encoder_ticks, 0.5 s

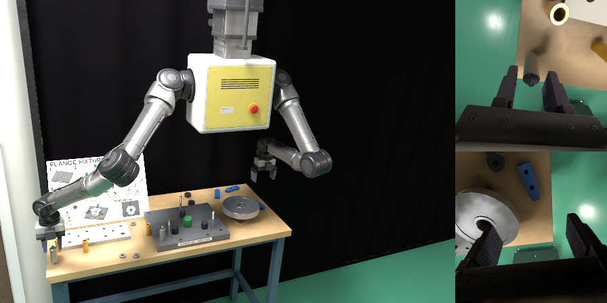R joints -46 12 0 136 9 -90 9, 120 -270 163, 0 0 -100, 0 -100 0, 94. L joints -48 33 39 71 61 -59 -52, -24 686 71, 0 0 -100, 0 -100 0, 38. Torso joints 619. Base. Camera -1325 610 945, 84 -40 -37, -40 -91 7
1523,2189,2052,3600,2148,1028,2147,94,1502,2424,2491,2853,2742,1376,1453,38,619,0,0,2048

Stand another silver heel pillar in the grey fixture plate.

1523,2189,2052,3600,2148,1028,2147,94,1532,2425,2472,2809,2738,1395,1433,38,619,0,0,2048
